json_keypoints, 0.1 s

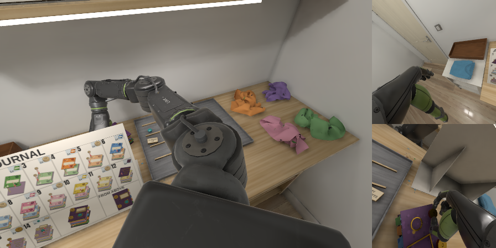R 476 -440 68, 2 -6 -100, -38 92 -7, 9, tips 13 31 107, 22 65 110, 6 45 69, -10 42 62, -22 40 56. L 498 221 524, 0 0 -100, -100 0 0, 96, tips 15 12 123, 21 -106 124, 4 -106 125, -13 -107 122, -28 -104 102. Base. Head -75 45. Camera 45 -80 623, 18 -69 -70, -97 -26 0
{"right": {"points": [473.4, -432.7, 187.7, 481.4, -453.7, 69.0, 470.6, -427.2, 67.1], "thumb": [12.6, 31.4, 107.5], "index": [22.4, 65.1, 109.6], "middle": [6.3, 45.0, 69.4], "ring": [-10.1, 42.2, 61.5], "little": [-21.7, 40.4, 55.9]}, "left": {"points": [498.3, 221.2, 643.6, 440.0, 221.2, 523.7, 556.0, 221.3, 523.4], "thumb": [15.0, 12.0, 123.1], "index": [21.1, -105.6, 124.2], "middle": [4.0, -106.2, 125.3], "ring": [-12.5, -106.9, 121.5], "little": [-28.1, -104.4, 102.2]}, "base": [0.0, 0.0, 0.000], "head": [-1.309, 0.779]}

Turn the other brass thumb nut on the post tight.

{"right": {"points": [472.6, -432.6, 186.5, 478.7, -449.6, 67.4, 471.2, -431.1, 66.1], "thumb": [18.5, 36.1, 103.9], "index": [19.2, 57.5, 105.7], "middle": [6.3, 45.0, 68.7], "ring": [-10.2, 42.1, 61.2], "little": [-21.1, 40.4, 55.5]}, "left": {"points": [498.3, 221.3, 643.7, 440.0, 221.2, 523.8, 556.0, 221.3, 523.5]}}
